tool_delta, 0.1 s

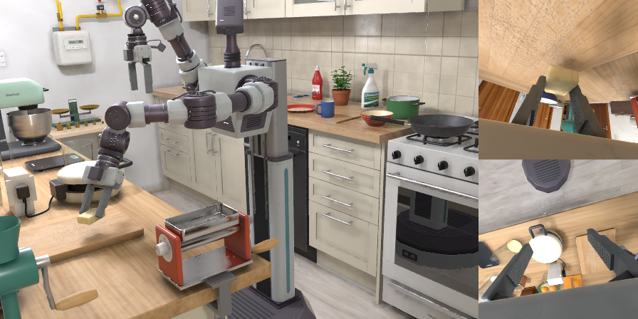R -335 211 1655, 0 100 0, 58 0 -81, 104. L -428 504 1265, -25 79 -56, 92 0 -40, 44. Camera 582, -1 27 96, 100 4 0

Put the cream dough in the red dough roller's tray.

R500500500500500500500 L491506490501500501499
